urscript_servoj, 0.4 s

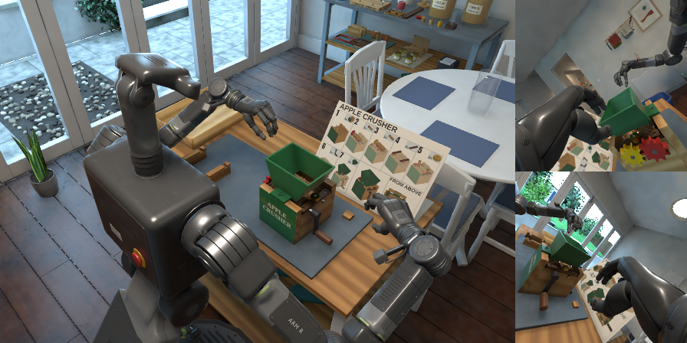R joints 15 44 14 99 109 -76 -54, 447 -302 238, 31 56 -76, 37 67 65, 36, tips 15 21 124, 24 73 125, 7 72 125, -10 40 66, -21 39 59. L joints 40 34 -16 96 111 -75 -51, 464 114 285, 8 -67 -74, -8 73 -68, 31, tips 15 -24 124, 24 -70 125, 6 -69 125, -10 -41 66, -21 -39 60. Torso joints 323. Base. Camera -295 -637 1035, 53 55 -65, 72 -69 0
servoj([0.2642, 0.7681, 0.2415, 1.7235, 1.9080, -1.3224, -0.9468]) # right
rq_move(160) # right
set_thumb([0.015, 0.021, 0.124]) # right
set_index([0.024, 0.073, 0.125]) # right
set_middle([0.007, 0.072, 0.125]) # right
set_ring([-0.010, 0.040, 0.066]) # right
set_little([-0.021, 0.039, 0.059]) # right
servoj([0.7066, 0.5850, -0.2772, 1.6738, 1.9308, -1.3022, -0.8888]) # left
rq_move(174) # left
set_thumb([0.015, -0.024, 0.124]) # left
set_index([0.024, -0.070, 0.125]) # left
set_middle([0.006, -0.069, 0.125]) # left
set_ring([-0.010, -0.041, 0.066]) # left
set_little([-0.021, -0.039, 0.060]) # left
set_torso([0.323])
set_base([0.000, 0.000, 0.0000])

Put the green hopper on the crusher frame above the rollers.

set_thumb([0.016, 0.022, 0.124]) # right
set_index([0.024, 0.072, 0.125]) # right
set_little([-0.021, 0.040, 0.059]) # right
servoj([0.6906, 0.6867, -0.2428, 1.7197, 1.9312, -1.2771, -0.8307]) # left
set_thumb([0.016, -0.023, 0.124]) # left
set_ring([-0.010, -0.041, 0.065]) # left
set_base([0.000, 0.000, 0.0001])
